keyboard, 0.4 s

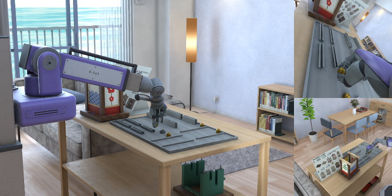R 36 559 2033, 0 100 0, 12 0 99, 13, tips 15 32 122, 23 60 122, 6 60 123, -8 28 66, -17 31 57. Base. Camera 1399, 0 21 98, 100 1 0

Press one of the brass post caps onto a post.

> a33 r50 w61 q3 x13 thumb 0 1 -1 index 0 -1 0 middle 0 -1 0 ring 0 0 -1
